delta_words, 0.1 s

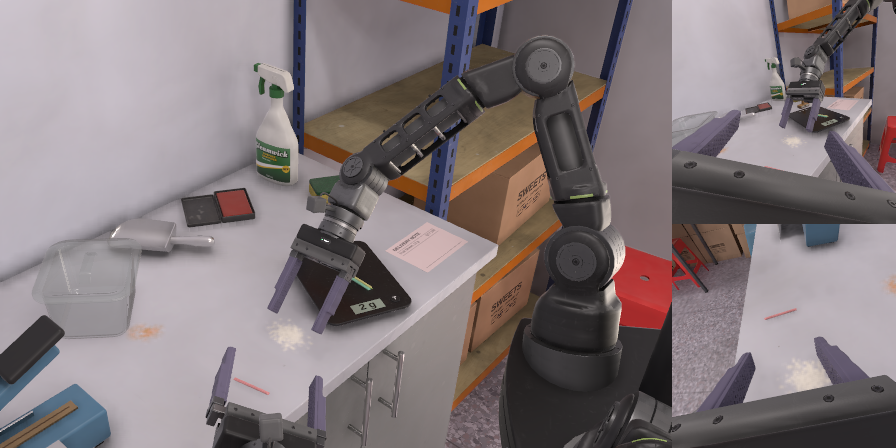R -33 795 926, -40 67 -62, -84 0 55, 78. L -55 689 685, 0 7 100, 93 37 -3, 110. Camera 861, 2 55 83, 100 -4 0

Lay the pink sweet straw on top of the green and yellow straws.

R left 28 down 7 near 42 ccw 2 L right 0 tipaway 0
